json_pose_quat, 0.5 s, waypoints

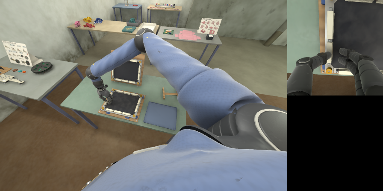R 770 90 69, 1 1 -100, -61 -79 -1, 22, tips 0 -23 177, 15 22 178, -15 21 178. Base. Camera 127 -32 873, 56 -24 -80, -39 -92 0
{"arm": {"position": [0.770, 0.090, 0.069], "rotation": [0.003, -0.947, 0.321, -0.002], "gripper": 0.022, "thumb": [0.000, -0.023, 0.177], "index": [0.015, 0.022, 0.178], "middle": [-0.015, 0.021, 0.178]}, "base": [0.000, 0.000, 0.000]}

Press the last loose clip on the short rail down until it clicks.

{"arm": {"position": [0.767, 0.088, 0.047], "rotation": [0.004, -0.947, 0.320, -0.001], "gripper": 0.023}}
